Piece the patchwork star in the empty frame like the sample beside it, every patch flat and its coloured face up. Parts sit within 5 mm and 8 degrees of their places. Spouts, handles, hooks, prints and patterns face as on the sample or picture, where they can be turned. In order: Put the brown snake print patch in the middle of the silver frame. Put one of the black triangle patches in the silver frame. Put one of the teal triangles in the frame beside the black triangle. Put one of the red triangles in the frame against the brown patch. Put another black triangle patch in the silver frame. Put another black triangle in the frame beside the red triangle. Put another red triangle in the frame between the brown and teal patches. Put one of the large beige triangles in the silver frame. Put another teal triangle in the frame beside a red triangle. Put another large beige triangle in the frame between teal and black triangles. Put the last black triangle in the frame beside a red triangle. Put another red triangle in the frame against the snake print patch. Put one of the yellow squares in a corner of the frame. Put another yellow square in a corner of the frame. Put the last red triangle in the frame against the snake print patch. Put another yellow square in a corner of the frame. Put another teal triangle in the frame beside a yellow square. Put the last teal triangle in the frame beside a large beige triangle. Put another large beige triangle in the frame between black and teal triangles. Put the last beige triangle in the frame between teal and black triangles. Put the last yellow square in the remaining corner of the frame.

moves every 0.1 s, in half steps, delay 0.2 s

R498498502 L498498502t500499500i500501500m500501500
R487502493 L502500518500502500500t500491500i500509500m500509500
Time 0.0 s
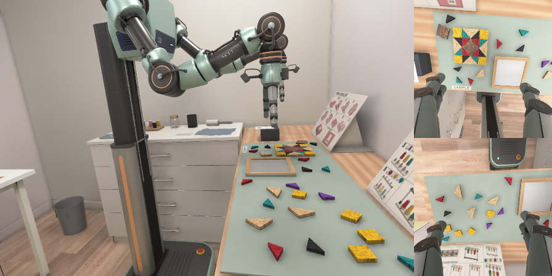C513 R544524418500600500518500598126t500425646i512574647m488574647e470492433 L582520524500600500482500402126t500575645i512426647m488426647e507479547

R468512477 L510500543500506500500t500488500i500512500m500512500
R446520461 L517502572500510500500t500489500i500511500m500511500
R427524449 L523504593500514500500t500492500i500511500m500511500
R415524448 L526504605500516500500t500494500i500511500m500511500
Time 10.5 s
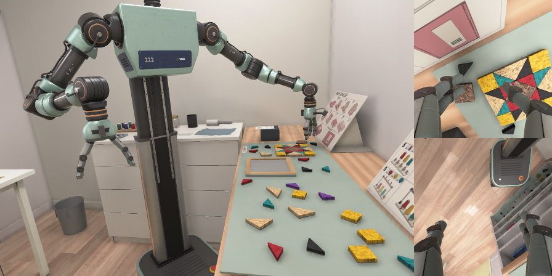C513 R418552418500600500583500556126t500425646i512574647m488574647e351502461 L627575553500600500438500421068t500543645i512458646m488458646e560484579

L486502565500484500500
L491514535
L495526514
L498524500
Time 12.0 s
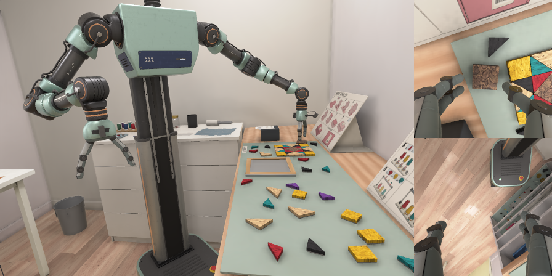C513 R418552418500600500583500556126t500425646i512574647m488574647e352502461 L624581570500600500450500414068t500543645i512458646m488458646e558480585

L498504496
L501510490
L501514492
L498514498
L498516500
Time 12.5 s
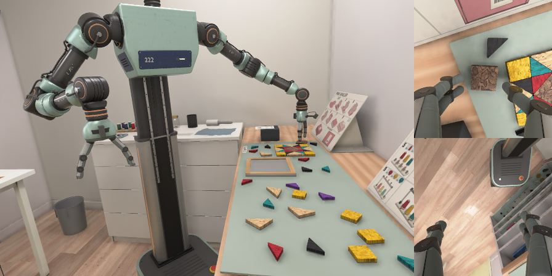C513 R418552418500600500583500556126t500425646i512574647m488574647e352502461 L624582569500600500450500414068t500543645i512458646m488458646e558482584

L498516500500500498500
L496516500
L498508500
L498502500
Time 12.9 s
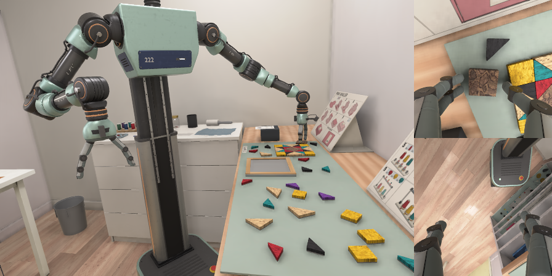C513 R418552418500600500583500556126t500425646i512574647m488574647e352502461 L624585569500600500450500414068t500543645i512458646m488458646e558486581

hold
Lt500496500i500504500m500504500
Lt500495500i500505500m500505500
Lt500495500i500505500m500505500
Lt500495500i500505500m500505500
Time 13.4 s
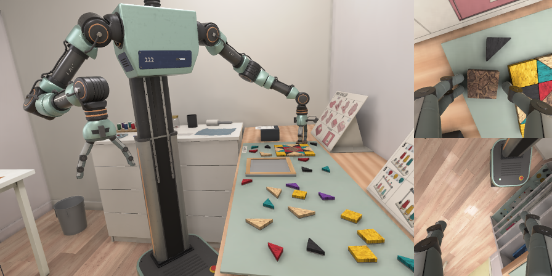C513 R418552418500600500583500556126t500425646i512574647m488574647e352502461 L624587569500600500450500414066t500542645i512459646m488459646e557487580

Lt500495500i500505500m500505500
Lt500495500i500505500m500505500
Lt500495500i500505500m500505500
Lt500498500i500501500m500501500
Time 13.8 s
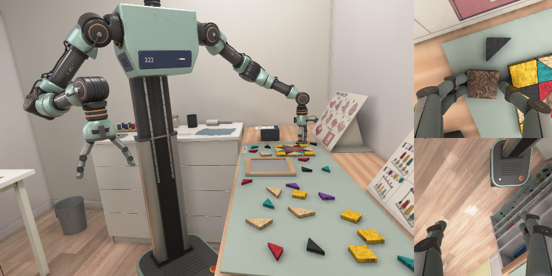C513 R418552418500600500583500556126t500425646i512574647m488574647e352502461 L624587569500600500450500414054t500536645i512465647m488465647e557487580

Lt500495499i500503499m500503499
Lt500491498i500506499m500506499
Li500507499m500507499
Lt500491498i500507499m500508499
hold
Li500507499m500507499
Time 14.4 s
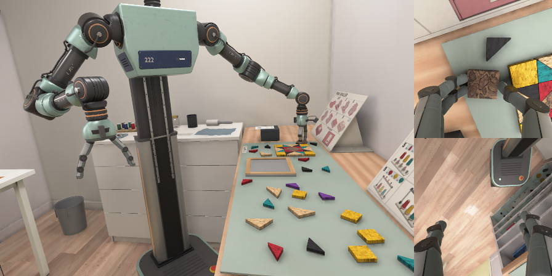C513 R418552418500600500583500556126t500425646i512574647m488574647e352502461 L624587569500600500450500414050t500534645i512467646m488467646e557487580

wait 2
L498496500
L498492502500502500500
L500486502500508500500
L498480500500516500500
L495476493500526500500
L491474487500534500500
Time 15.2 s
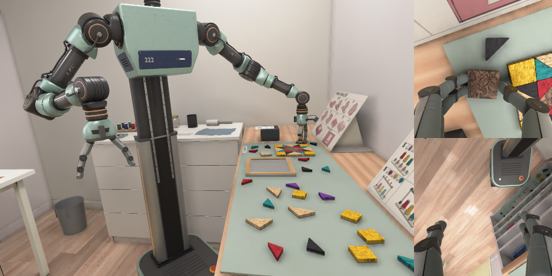C513 R418552418500600500583500556126t500425646i512574647m488574647e352502461 L625585569500600500447500415050t500534645i512467646m488467646e557486581

L484476478500538500500
L481478470500540500500
L479484468500538500500
L479488466500538500500
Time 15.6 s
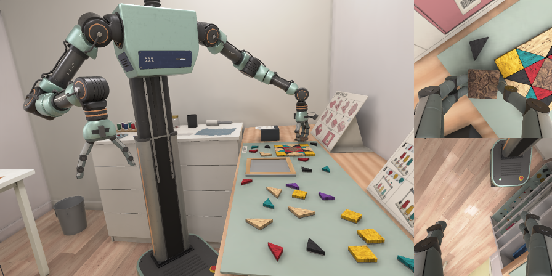C513 R418552418500600500583500556126t500425646i512574647m488574647e352502461 L622581565500600500428500431050t500534645i512467646m488467646e558481585

L479494466500538502500
L477496466500538502500
L477498466498538500500
L477498466500540500500
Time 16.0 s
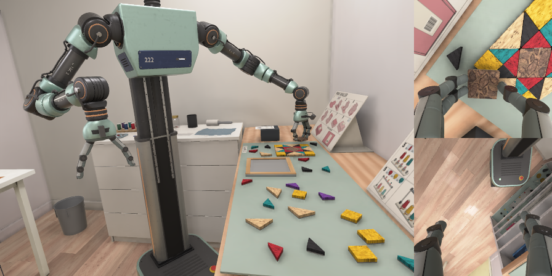C513 R418552418500600500583500556126t500425646i512574647m488574647e352502461 L618579558500600500411500454050t500534645i512467646m488467646e558478587

L477498466500540500500
L475496465500538500500
L475498467500538500500
L475498465498538500500
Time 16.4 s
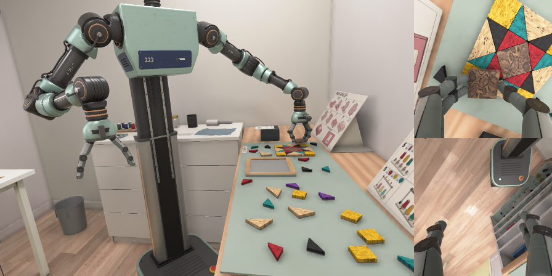C513 R418552418500600500583500556126t500425646i512574647m488574647e352502461 L614579550500600500402500481050t500534645i512467646m488467646e557479587

L475498465498538500500
L475498467500538500500
L475498467500538500500
L475498467500538500500
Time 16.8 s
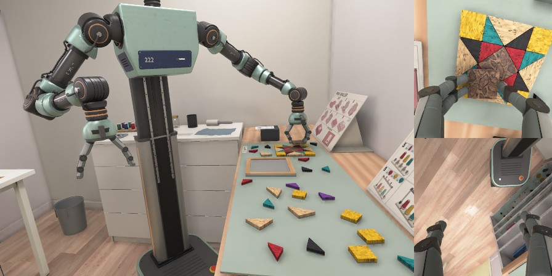C513 R418552418500600500583500556126t500425646i512574647m488574647e352502461 L609579543500600500400500509050t500534645i512467646m488467646e556480587

L475498467500538500500
L475498469500538500500
L473498469500538500500
L473498469500538500500
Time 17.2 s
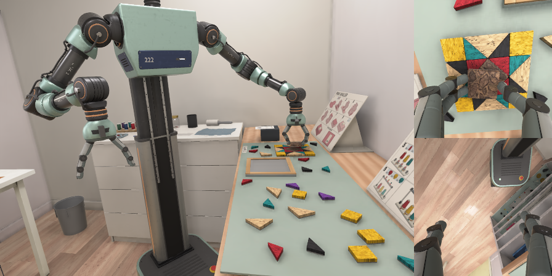C513 R418552418500600500583500556126t500425646i512574647m488574647e352502461 L604579536500600500407500536050t500534645i512467646m488467646e554484586

L473498467500538500500
L473496467500540500500
L473498469500540500500
L473498469500538500500
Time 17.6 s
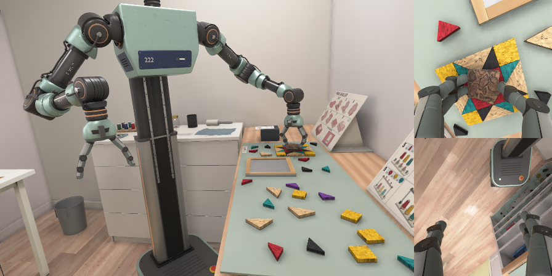C513 R418552418500600500583500556126t500425646i512574647m488574647e352502461 L599579530500600500419500558050t500534645i512467646m488467646e552488585

L471498469500538500500
L473498469498538500500
L473498469498538500500
L471498469500540500500
